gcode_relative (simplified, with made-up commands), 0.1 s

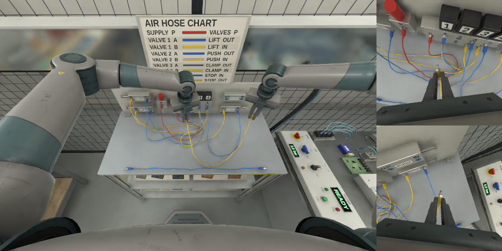R 613 -336 177, 11 -7 -99, -47 -88 1, 11. L 625 16 144, 12 3 -99, 34 -94 1, 11. Base. Head 0 53. Camera 132 -2 737, 60 0 -80, 0 -100 0

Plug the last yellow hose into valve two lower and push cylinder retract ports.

T1 G91 G1 X11.5 Y2.6 Z2.6 A0.0 B0.1 C3.8 S0.2
T2 G91 G1 X15.9 Y-7.6 Z-1.0 A0.2 B0.0 C-3.8 S0.2
